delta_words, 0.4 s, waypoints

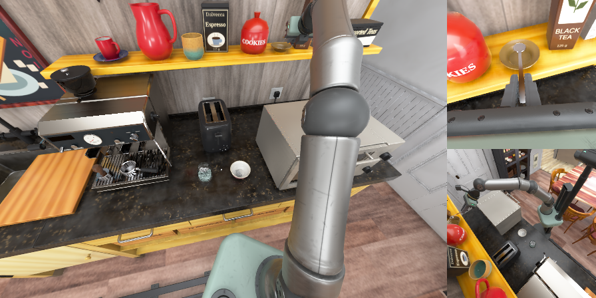R 281 177 739, 1 55 84, 100 0 -2, 9. Base. Camera 1587, 0 76 64, 100 0 0

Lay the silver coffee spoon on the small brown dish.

R left 3 down 19 away 20 tipnear 1 close 9 B500500500
